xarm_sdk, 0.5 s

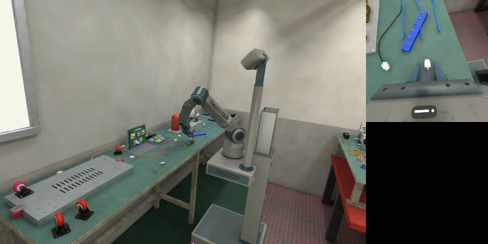R 460 -112 44, -6 -65 -76, -99 11 -2, 33. Base. Camera -297 1441 658, 46 -84 -28, -87 -49 6
arm.set_servo_cartesian([460.2, -111.7, 44.3, -178.8, -40.8, -97.0])
arm.set_gripper_position(252)
base.move(0.0, 0.0, 0.0)

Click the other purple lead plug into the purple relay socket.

arm.set_servo_cartesian([459.7, -120.0, 17.3, -178.8, -40.8, -97.0])
base.move(-0.1, 0.0, 0.0)
